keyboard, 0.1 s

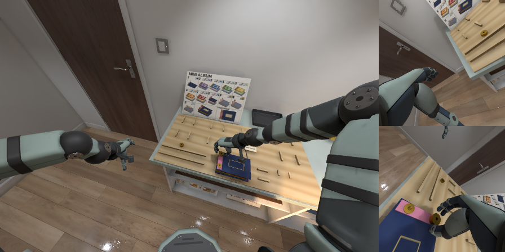R 162 544 354, 0 100 0, -80 0 60, 33, tips 13 17 105, 20 62 105, 5 62 105, -8 34 55. L -270 499 307, -1 100 -1, 7 -1 -100, 81, tips 13 25 94, 18 -104 95, 4 -105 96, -11 -105 93. Base. Camera 616, 0 71 71, 100 0 0

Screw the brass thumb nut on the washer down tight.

R> q12
